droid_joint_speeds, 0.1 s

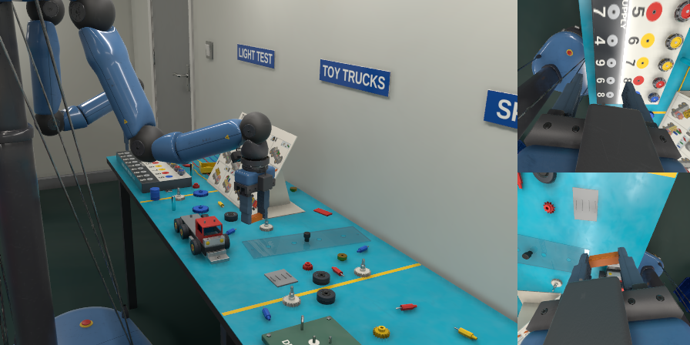R joints 61 19 92 0 -111 21, 305 -621 162, 0 0 -100, -99 -14 0, 45. L joints 0 -10 123 0 -113 69, 359 215 144, 0 0 -100, 94 -35 0, 65. Torso joints 736. Base. Camera -404 -1603 668, 56 77 -31, 81 -59 1

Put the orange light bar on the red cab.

[0.01, 0.01, -0.03, 0.00, 0.01, -0.01, 0.62, -0.03, 0.00, 0.01, -0.01, 0.00, 0.02, 0.31, 0.000, 0.131, 0.271, -0.24]
